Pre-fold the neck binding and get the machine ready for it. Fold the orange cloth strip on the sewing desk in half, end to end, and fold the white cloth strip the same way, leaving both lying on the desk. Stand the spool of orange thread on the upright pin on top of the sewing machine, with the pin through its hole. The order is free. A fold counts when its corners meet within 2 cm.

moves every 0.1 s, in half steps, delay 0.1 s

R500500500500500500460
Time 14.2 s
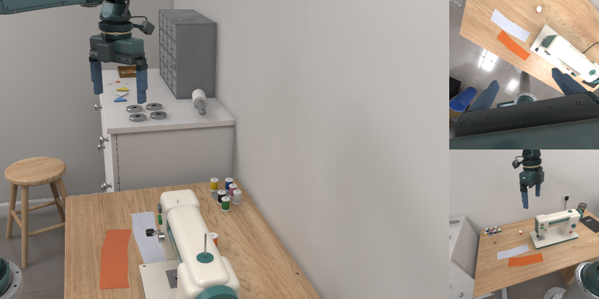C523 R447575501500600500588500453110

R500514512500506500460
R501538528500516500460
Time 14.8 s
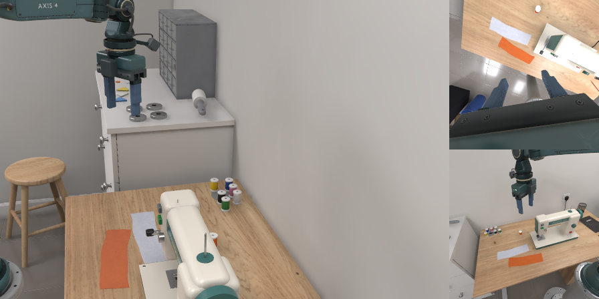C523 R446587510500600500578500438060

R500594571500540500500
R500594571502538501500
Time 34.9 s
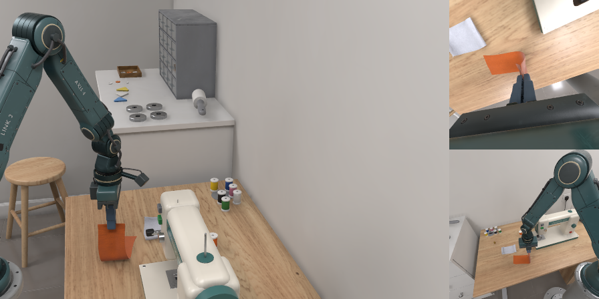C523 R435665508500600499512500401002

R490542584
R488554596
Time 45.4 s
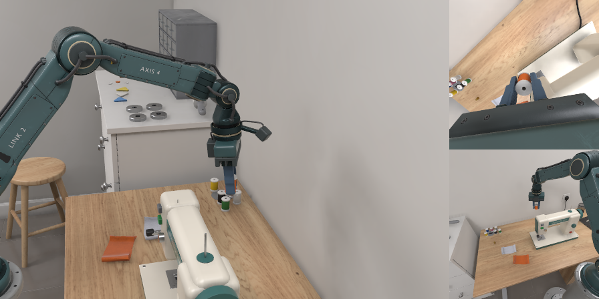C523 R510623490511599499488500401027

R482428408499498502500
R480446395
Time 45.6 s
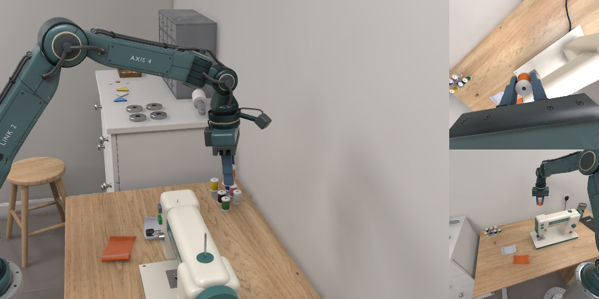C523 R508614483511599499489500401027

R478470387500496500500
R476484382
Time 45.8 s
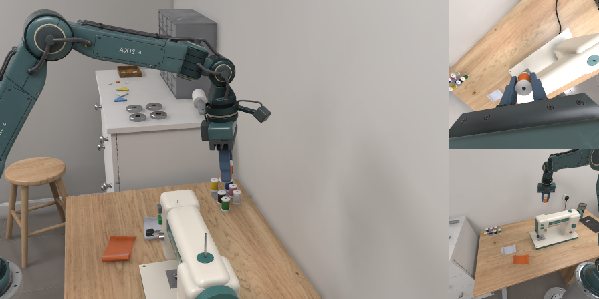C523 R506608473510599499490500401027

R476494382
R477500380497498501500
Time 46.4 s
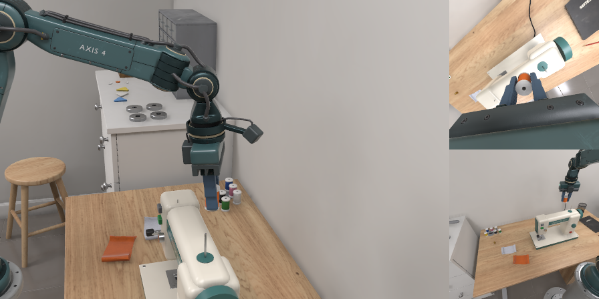C523 R500607440510599499492500400027

R492510457
R496504482500500500500
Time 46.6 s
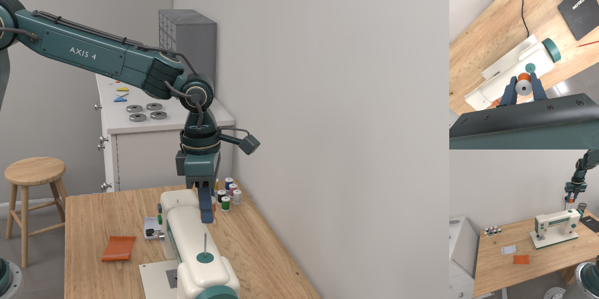C523 R498608430510599499492500400027

hold
hold
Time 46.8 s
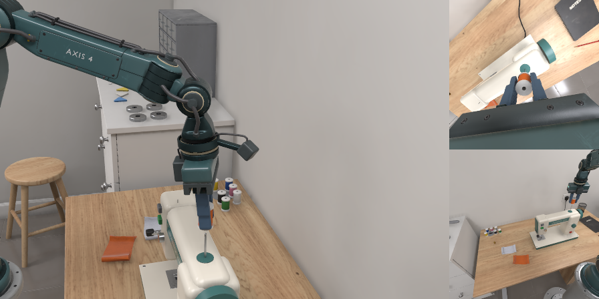C523 R498608429510599499492500400027

R502500501
R502504501
R502510501
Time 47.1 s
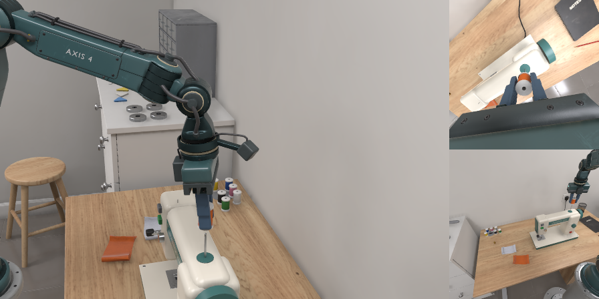C523 R498608429511599499492500400027

R502514501
R502514501
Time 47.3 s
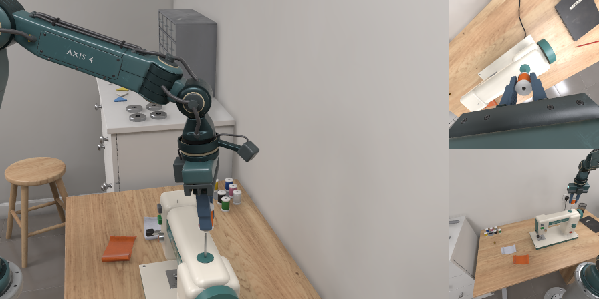C523 R498609429511599499492500400027

R500514500
R500514500
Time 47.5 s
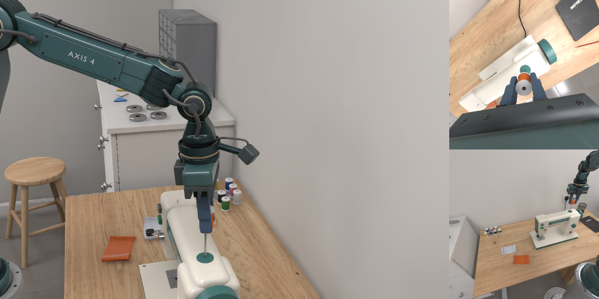C523 R498610429511599499492500400027

R498514499
R500512500
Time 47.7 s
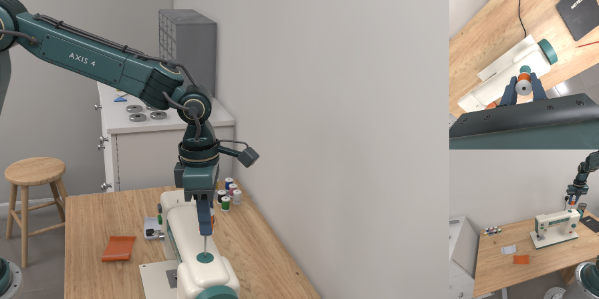C523 R498612429510599499492500400027

hold
hold
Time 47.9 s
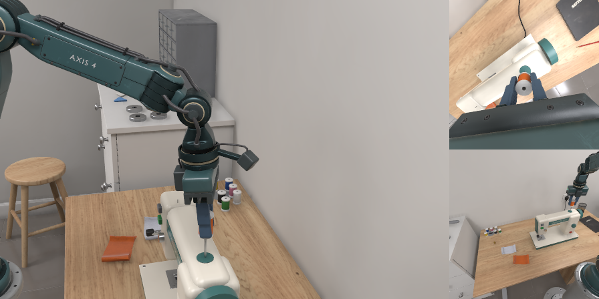C523 R498613429510599499492500400027

R500500500
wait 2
R500518500
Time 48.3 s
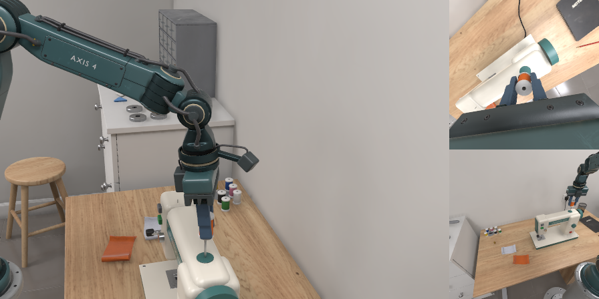C523 R498613429511599499492500400027

R500536500
R500548500
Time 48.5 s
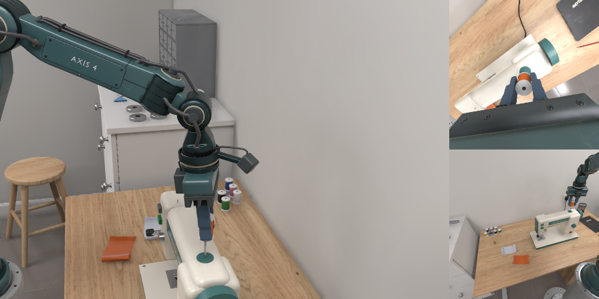C523 R498616429510599499492500400027

R500546500
R500540500
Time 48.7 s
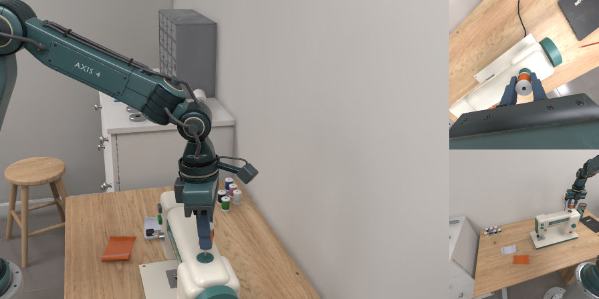C523 R498620429510599499492500400027

R500532500
R500518500
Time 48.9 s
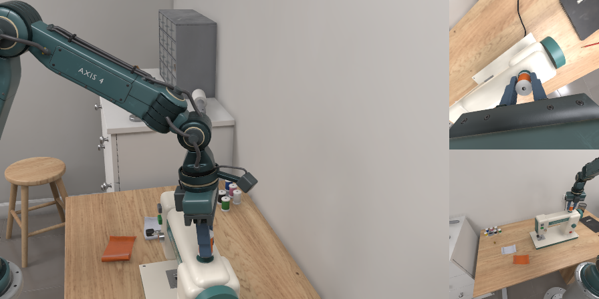C523 R498623429510599499492500400027

hold
hold
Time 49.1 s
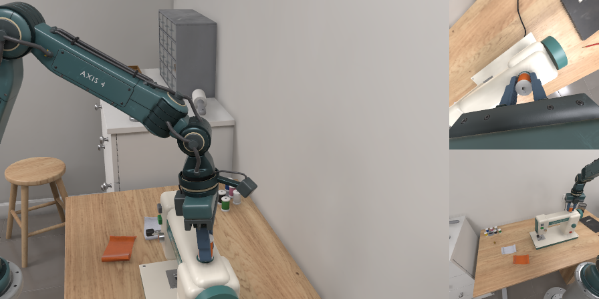C523 R498625429510599499492500400027

hold
R500500500500500500528
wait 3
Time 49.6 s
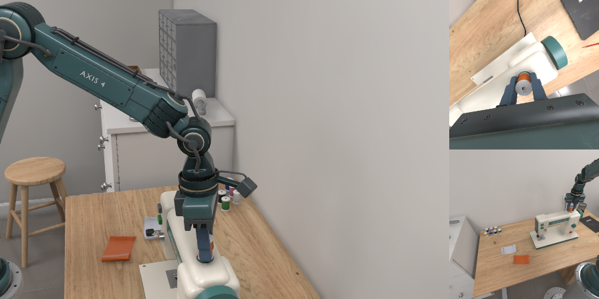C523 R498625429510599499492500400030

hold
hold
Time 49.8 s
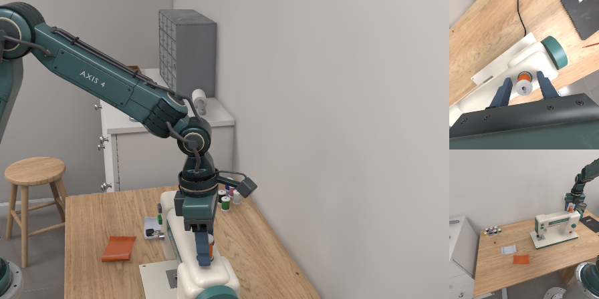C523 R498625429510599499492500400055

R500484500
R500458500
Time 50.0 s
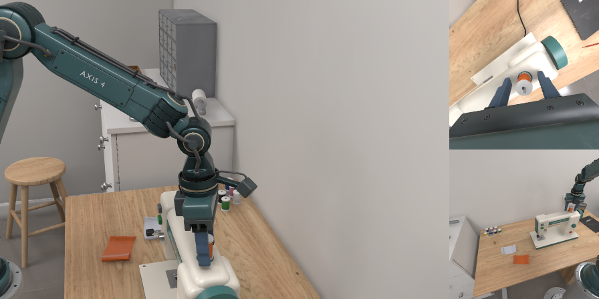C523 R498625429510599499492500400055

R500428500
R500406500
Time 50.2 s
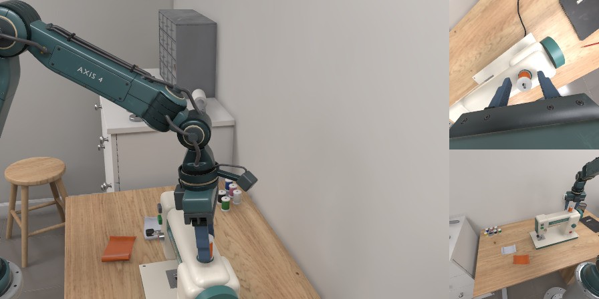C523 R498618429511599499492500400055

R500400500
R500408500
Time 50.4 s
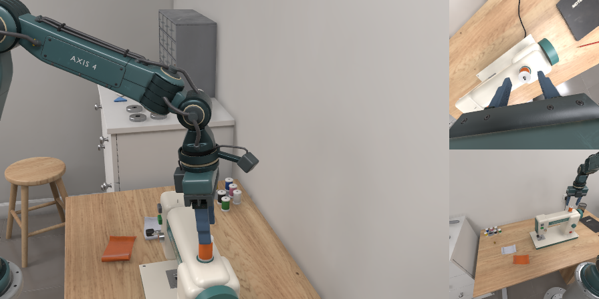C523 R498611429511599499492500400055

R500434500
R500466500
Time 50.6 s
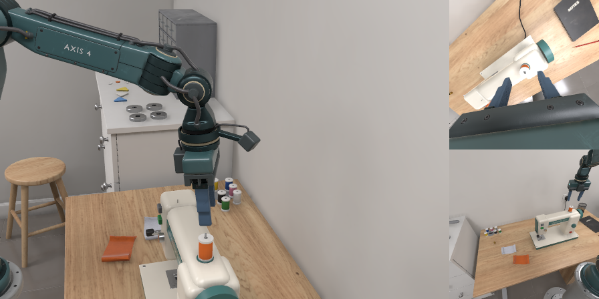C523 R498603429511599499492500400055

hold
hold
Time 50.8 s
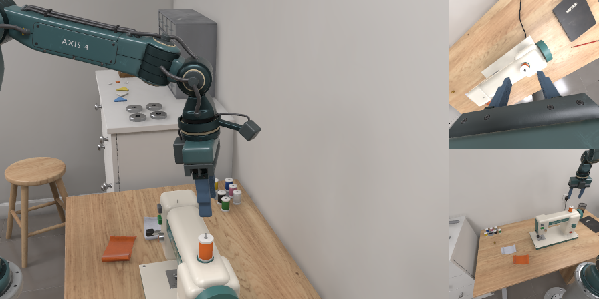C523 R498600429511599499492500400055

hold
hold
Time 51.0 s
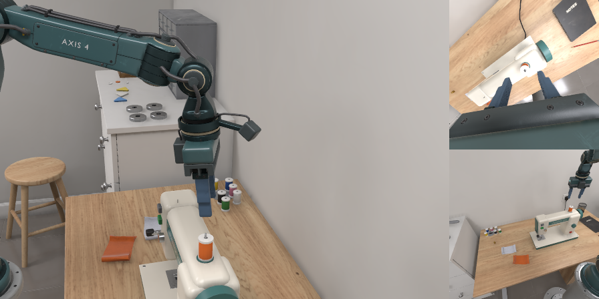C523 R498600429511599499492500400055

hold
R500502500
